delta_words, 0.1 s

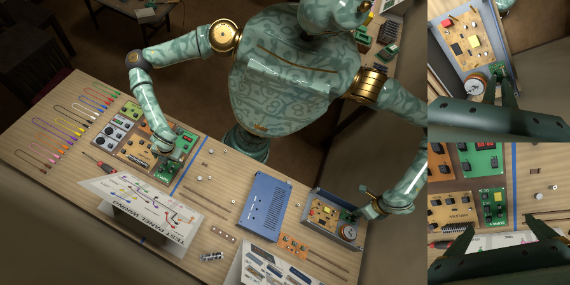R -100 903 355, 1 100 -1, 94 -1 -34, 110. L 710 932 163, 0 100 -1, 87 0 49, 13. Base. Camera 1034, 9 89 44, 100 -10 0

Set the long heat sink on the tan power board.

R left 1 down 1 L left 1 tipaway 0 B502498472
